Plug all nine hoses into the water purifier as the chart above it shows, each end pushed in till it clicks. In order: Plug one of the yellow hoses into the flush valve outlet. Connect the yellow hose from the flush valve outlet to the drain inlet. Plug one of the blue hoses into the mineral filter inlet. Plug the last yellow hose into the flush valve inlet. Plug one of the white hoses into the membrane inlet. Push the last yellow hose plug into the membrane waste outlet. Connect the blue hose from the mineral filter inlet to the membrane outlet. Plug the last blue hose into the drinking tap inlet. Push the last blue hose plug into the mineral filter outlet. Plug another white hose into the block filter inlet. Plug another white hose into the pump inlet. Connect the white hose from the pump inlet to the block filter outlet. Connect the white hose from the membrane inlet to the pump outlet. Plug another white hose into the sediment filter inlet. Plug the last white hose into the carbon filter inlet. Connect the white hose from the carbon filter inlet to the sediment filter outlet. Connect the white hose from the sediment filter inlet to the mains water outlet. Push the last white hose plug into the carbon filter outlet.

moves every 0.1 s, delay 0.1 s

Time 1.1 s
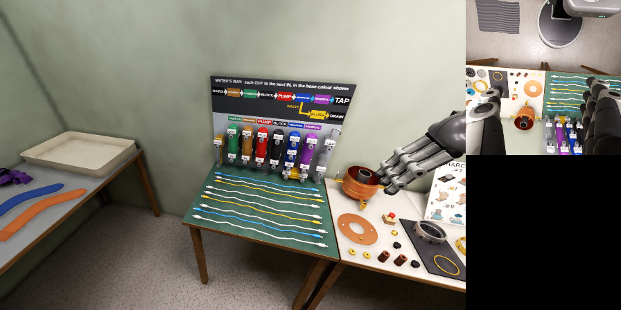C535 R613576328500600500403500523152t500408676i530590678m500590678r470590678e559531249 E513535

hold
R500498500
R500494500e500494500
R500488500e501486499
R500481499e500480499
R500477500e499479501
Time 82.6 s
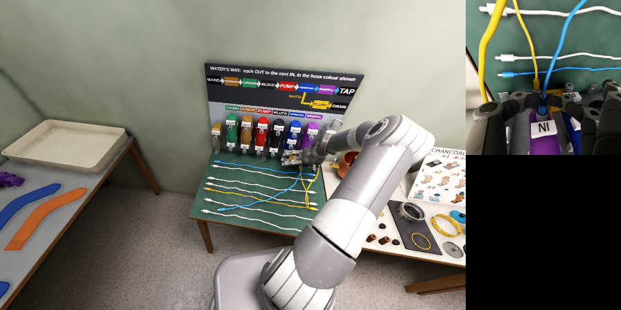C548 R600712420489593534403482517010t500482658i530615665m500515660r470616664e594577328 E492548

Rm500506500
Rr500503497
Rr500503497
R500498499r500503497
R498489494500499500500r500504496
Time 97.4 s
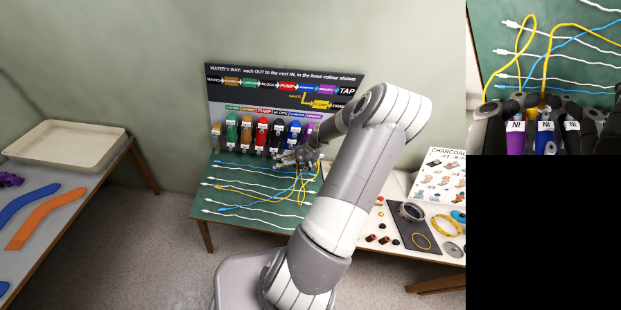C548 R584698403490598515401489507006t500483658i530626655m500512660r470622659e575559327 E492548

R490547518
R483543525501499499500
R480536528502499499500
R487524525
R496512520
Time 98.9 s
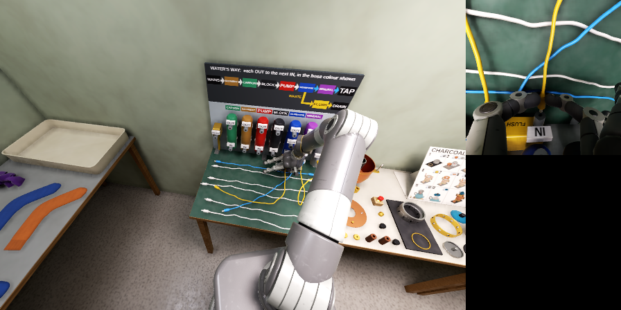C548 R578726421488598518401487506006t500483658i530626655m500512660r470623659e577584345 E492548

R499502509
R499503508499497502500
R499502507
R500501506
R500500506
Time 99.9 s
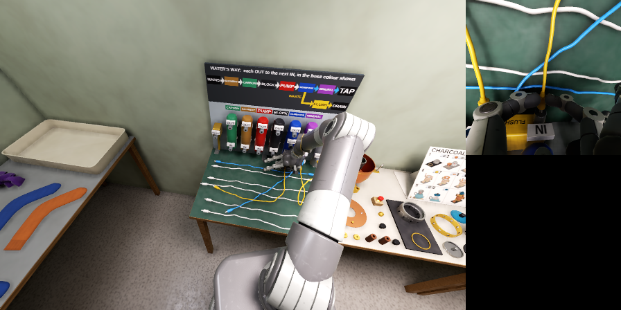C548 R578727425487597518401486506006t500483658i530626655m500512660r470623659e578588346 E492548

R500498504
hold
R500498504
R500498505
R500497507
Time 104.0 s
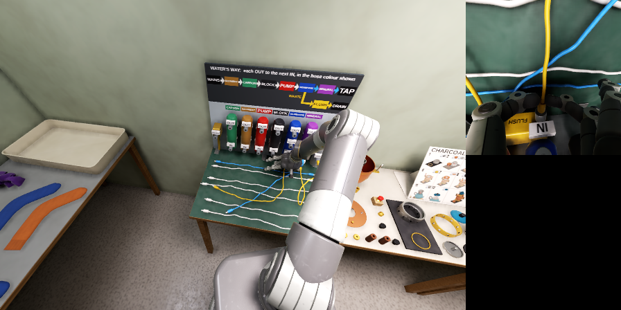C548 R577728426492594532403485518007t500482657i530606671m500512659r470605672e578584345 E492548

R502494521t500514493i500494503m500479488
R502493521m500480488r500497502
R502494519i500496501r500497501
R501496510
R500499501i500497501m500480489
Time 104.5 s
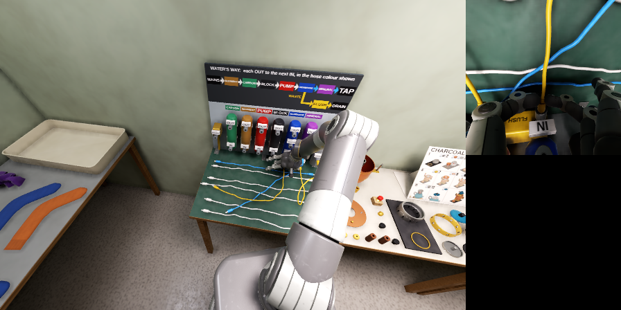C548 R578728427492594533403485517007t500482657i530598675m500512658r470603673e578585345 E492548

R500500497r500496502
R499500496
R499500496t500513494m500482490r500495502
Rt500510496m500486493
R499501499t500508496i500499501m500489494r500497501
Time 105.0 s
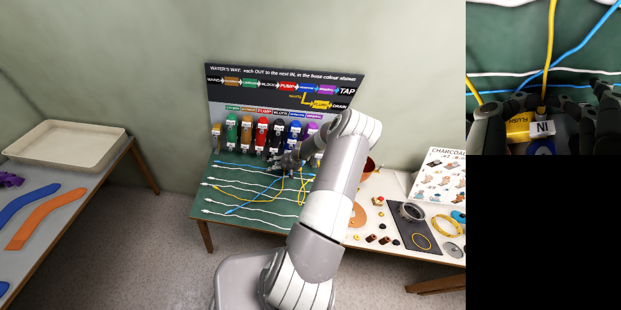C548 R578728425492594534403486517001t500484657i530595676m500509658r470597676e578583343 E492548

Rt500507497m500491496
Rt500505498m500493497
Rt500504498m500495498
Rt500504498i500502499m500496498r500502499
Rt500503499i500506497m500497499r500506497
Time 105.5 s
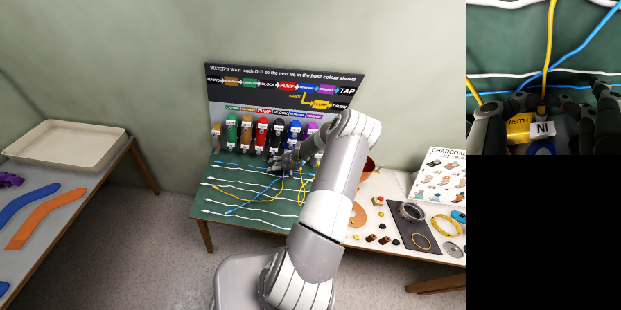C548 R577728425492594533403486517003t500484658i530594677m500510660r470594676e578584343 E492548

Ri500508496m500497499r500508496
Rt500500499i500512494m500501499r500512494
Rt500495500i500516490m500507500r500516490
Rt500492500i500521485m500511500r500516489
Rt500492500i500515489m500510500r500516489
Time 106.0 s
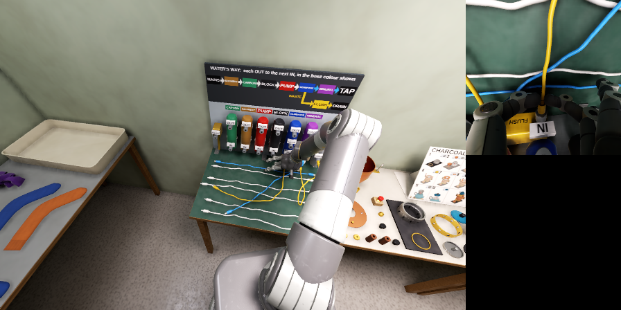C548 R577728425492594533403486517006t500483658i530608670m500512660r470608670e578583343 E492548

Rt500493500i500511492
Rt500495500m500503500r500507495
hold
R500498499
R499488494500501500500
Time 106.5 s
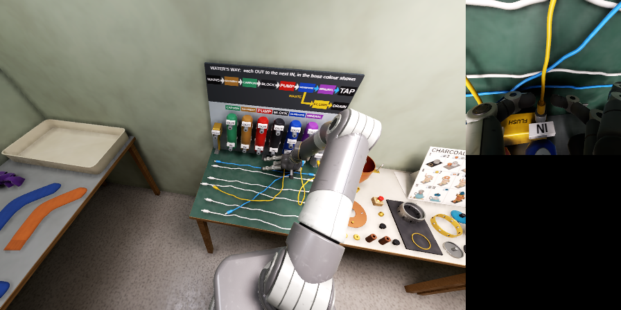C548 R577728425492594533403486517025t500474658i530624658m500522660r470624657e578584343 E492548

R496478487499504500500
R487472482499509500500t500501500r500502498
R478473479499515500500t500502500
R481476475498518500500
R490480472498518500500
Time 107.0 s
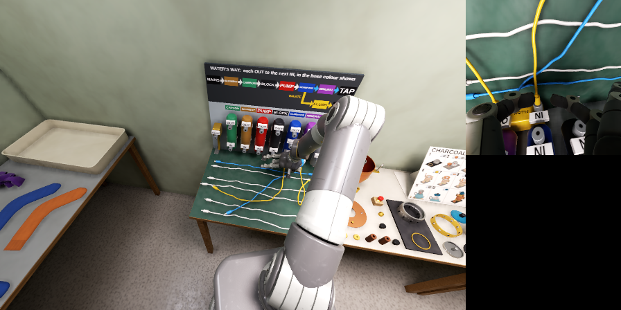C548 R572717417496594533406486530025t500474658i530624658m500522660r470623659e569570340 E492548

R500485469498517500500
R505489466497517500500
R509492465497518501500
R512494464498518501500
R515496464498517500500
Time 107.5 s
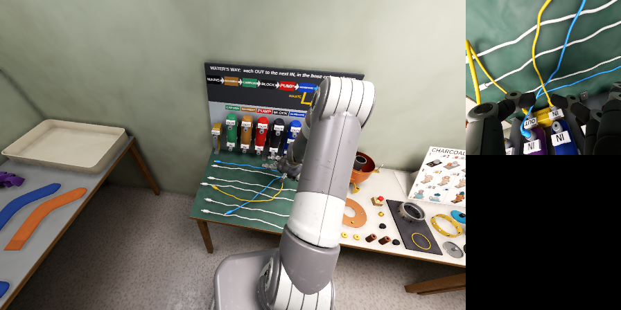C548 R572709400506595530422486561024t500475658i530624658m500523660r470623659e556556334 E492548

R516498463498517500500
R517499464498518501500
R518501463498518501500
R519501463498517501500
R519502463498517501500
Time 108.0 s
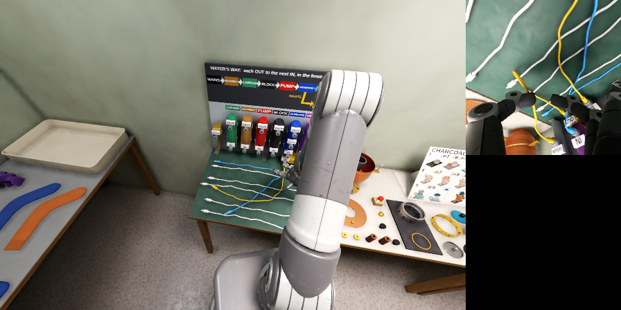C548 R581708379514596524447487584024t500475658i530624658m500523660r470623659e553551329 E492548

R520502464499518501500
R520503464499518501500
R520504463498517501500
R519505464499517501500
R520507465499518501500
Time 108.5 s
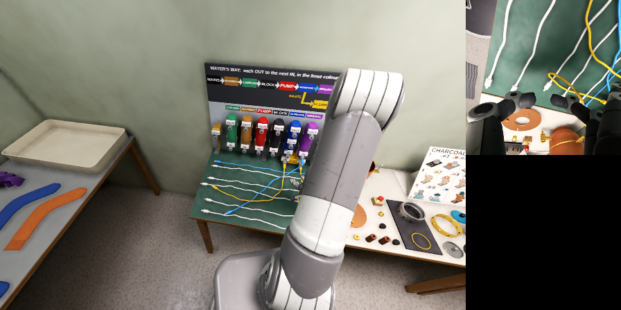C548 R592709359518597516478488597024t500475658i530624658m500523660r470623659e559549324 E492548

R521509466499518502500
R521513469499517502500
R521516471499517501500
R516513479500513501500
R510509487500508501500
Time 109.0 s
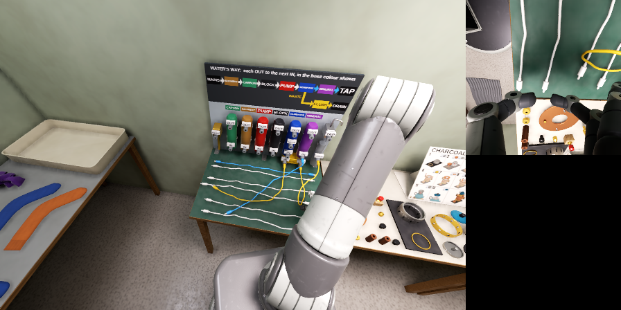C548 R604716341520598508513489599024t500475658i530624658m500523660r470623659e571552322 E492548

R506505493500504500500
R502502497499502500500
R500501499
R500500500
hold
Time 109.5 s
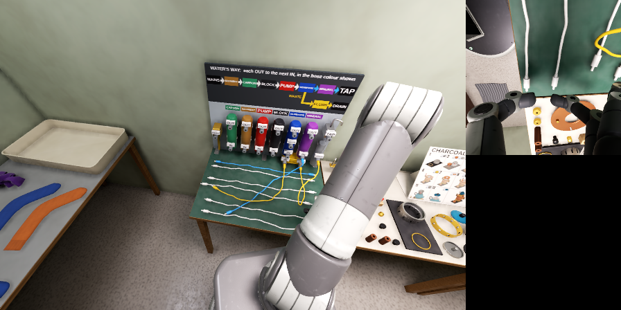C548 R607718336519598506521490597024t500475658i530624658m500523660r470623659e575554322 E492548

hold
hold
R500511508500502500500e506510508
R499522517501504500500e507520519
R500525522500504500500e503524524
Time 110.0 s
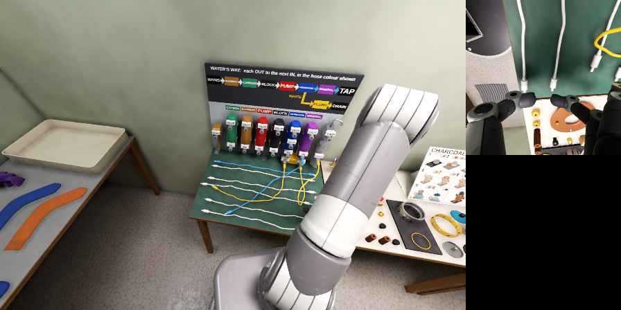C548 R607722339519598506523489597024t500475658i530624658m500523660r470623659e576556324 E492548

R502522521e501522521
R501519512
R500516504
R500512500
R500510499
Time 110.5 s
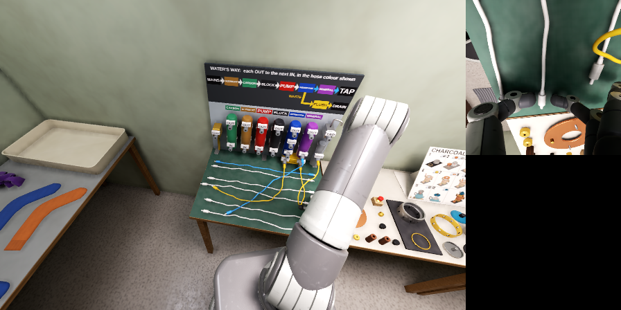C548 R607733346520598505526490596024t500475658i530624658m500523660r470623659e578567333 E492548

R500506500
R500505501
Rt500498503
Rt500498504
hold
Rt500497505
Rt500500504m500496500r500502498
Rt500502503m500495500
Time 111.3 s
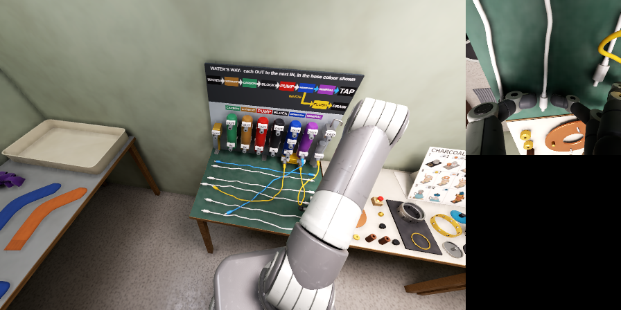C548 R607734346519598505525490596022t500477656i530624658m500522660r470623659e579569334 E492548

Rt500502502
Rt500502502m500495500
Rm500495500
Rt500501502m500495500
Rt500497502m500495500
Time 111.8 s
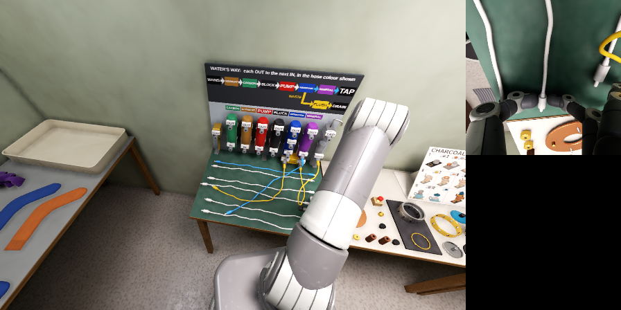C548 R607734345519598505525490596012t500480655i530624658m500515660r470622660e580569334 E492548

Rt500501501i500500499m500495497r500502498
Rt500508497i500497502m500484490r500499500
Rt500516493i500494505m500475482r500496503
Rt500517492i500494505m500474481r500494505
R499500499t500519492i500495504m500473482r500494504
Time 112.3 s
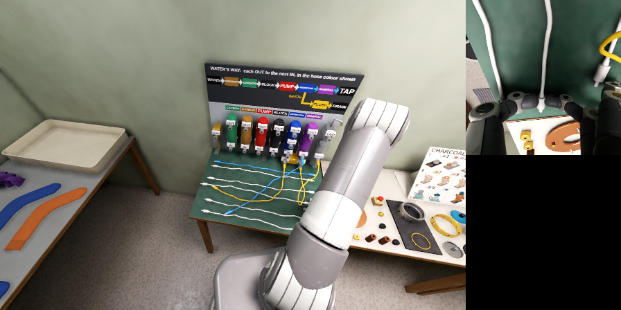C548 R607734345519598505525490596007t500481654i530615665m500511658r470615665e580569334 E492548

R499495496i500495503r500496503
R498489492t500518491i500495503r500496502
R497484490t500515492i500496503m500475484r500494504
R497485491t500511494i500492505m500480488r500492505
R499489495t500508496i500492505m500485492r500492505
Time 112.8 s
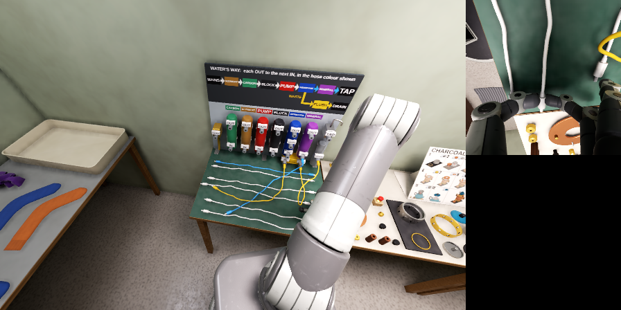C548 R606729342520598506525489596006t500482656i530609670m500512659r470607670e579565330 E492548

R500495497t500507496i500496502m500487493r500495503
Ri500498501r500498501
R500500500
Ri500498501
Ri500509494r500508494
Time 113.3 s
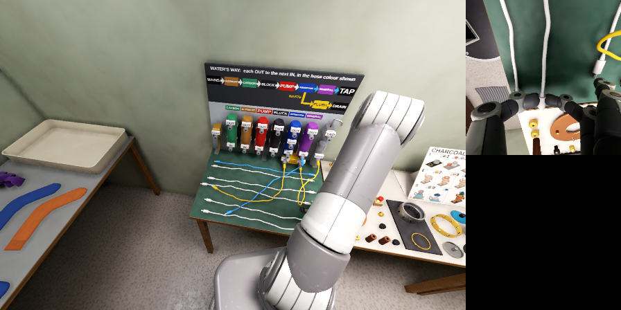C548 R606727341520598506525489596007t500482657i530602674m500512660r470601674e578562328 E492548

Ri500516489r500515490
Ri500517488r500518488
Ri500516487r500517487
Ri500511491r500512490
hold
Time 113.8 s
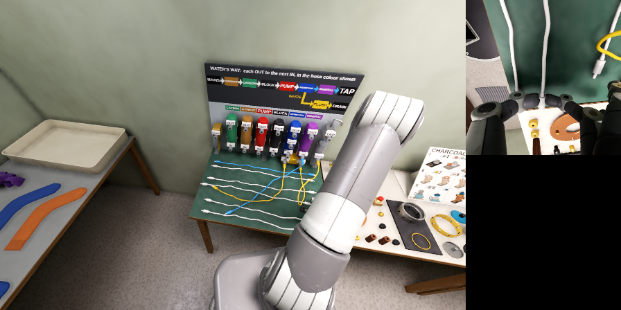C548 R606727341520598506525489596007t500482656i530621659m500512660r470622660e578562328 E492548

hold
hold
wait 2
R498491491
R495481483
R491472490501495500500
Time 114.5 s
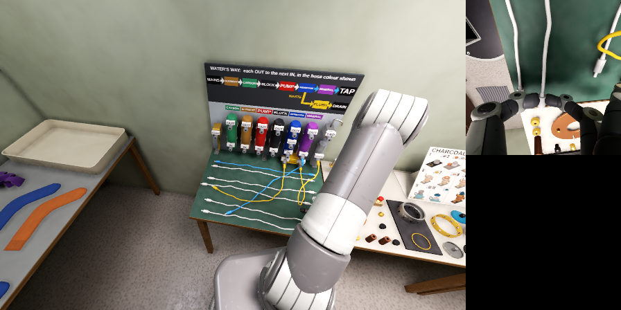C548 R605724338520598505525490596007t500482656i530626656m500512660r470627655e578560326 E492548

R488469505501489500500
R488473519501485501500
R488479528501483501500
R489485531501482501500
R489489532501482501500
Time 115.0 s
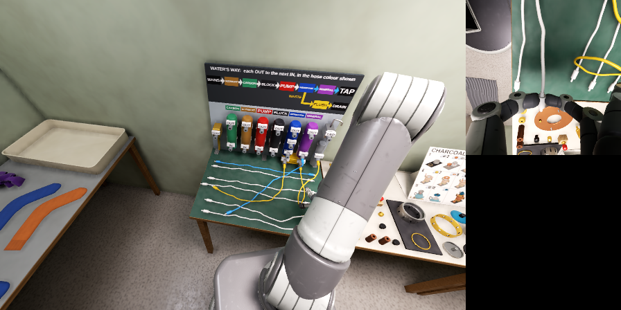C548 R600711344517598512505487599007t500482656i530626656m500512660r470627655e569548319 E492548

R489492532502482501500
R489494532502482502500
R490495531501483502500
R489496531501483502500
R488497532502482502500
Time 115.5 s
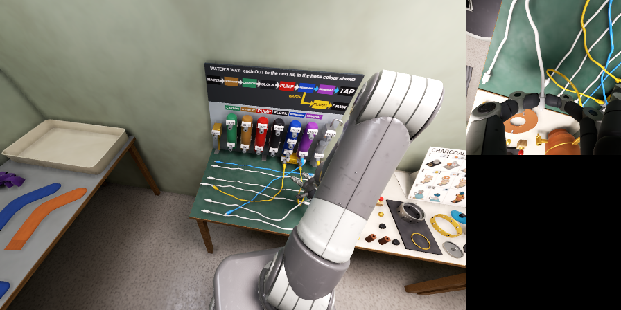C548 R593707363509598519468485594007t500482656i530626656m500512660r470627655e567547318 E492548

R489497531502482502500
R490497531501483502500
R489498531501483502500
R489498531501482502500e508509506
R489498531501482502500e508510507
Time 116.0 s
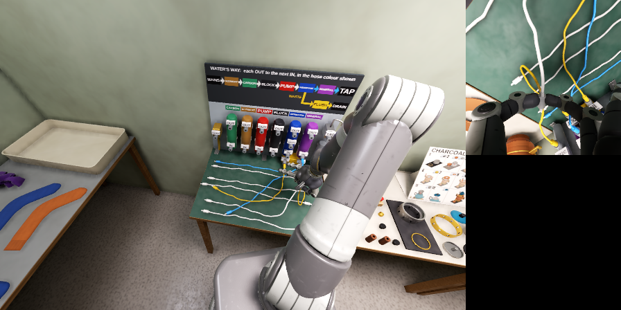C548 R587705381499598522439482577007t500482656i530626656m500512660r470627655e571551320 E492548

R489499532501483502500e509512508
R490499531501483502500e510513509
R490500531501482502500e510515510
R491501531501482502500
R492503531500483502500
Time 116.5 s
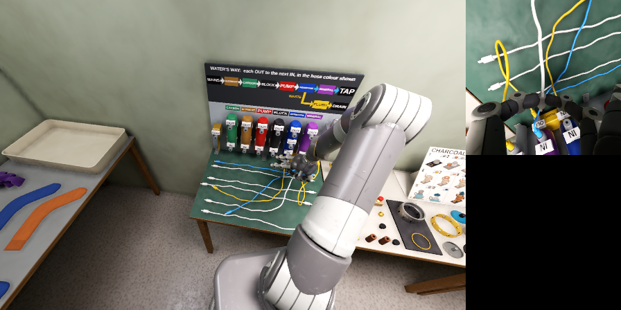C548 R580705398488597520417479552007t500482656i530626656m500512660r470627655e575557326 E492548

R493504531500483502500
R493506532500483502500
R496508532500484502500
R499508527501490502500
R501507520501497501500
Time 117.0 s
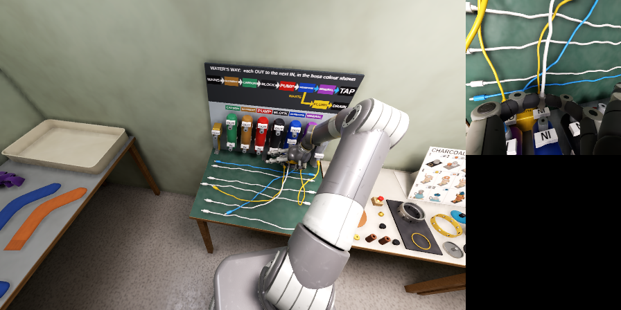C548 R577708415479597514406476524007t500482656i530626656m500512660r470627655e580571334 E492548

R501504511
R500502505
R501500503
hold
hold
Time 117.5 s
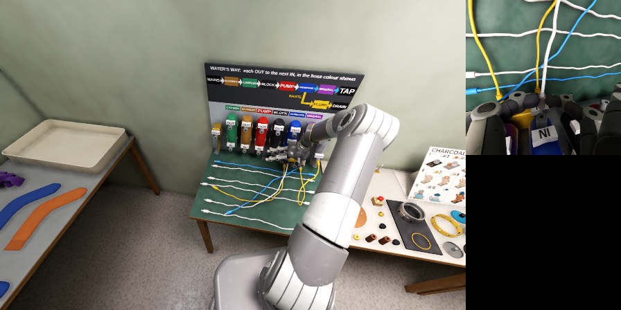C548 R578710420478597515406475523007t500482656i530626656m500512660r470627655e581576338 E492548

hold
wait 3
R501498503500498497500
R502497507500496495500
R501498508
R501501507
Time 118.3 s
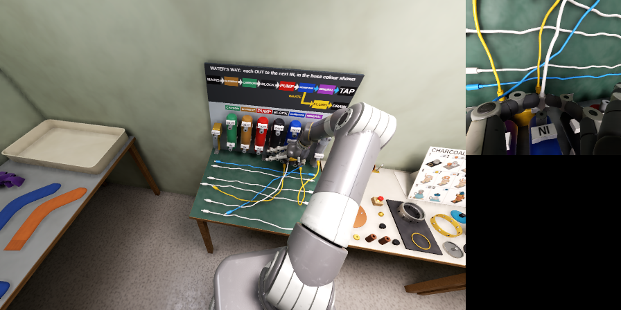C548 R578709422481597514404479520007t500482656i530626656m500512660r470627655e579576339 E492548

R502502505
R500502503
R499502503
R500501503
R501501503
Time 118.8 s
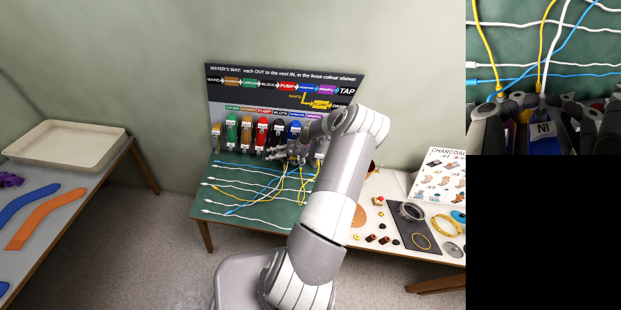C548 R578710424482597514404480519007t500482656i530626656m500512660r470627655e578578341 E492548

R500500502
hold
R500499501
hold
hold
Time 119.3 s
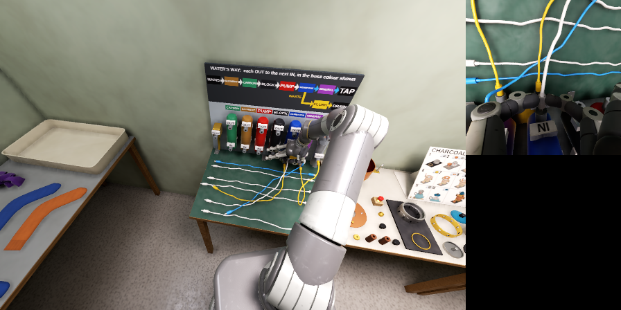C548 R578710425482597514404479519007t500482656i530626656m500512660r470627655e578579341 E492548

R501500501
R501499502
R501499504
R501499506
R501499507
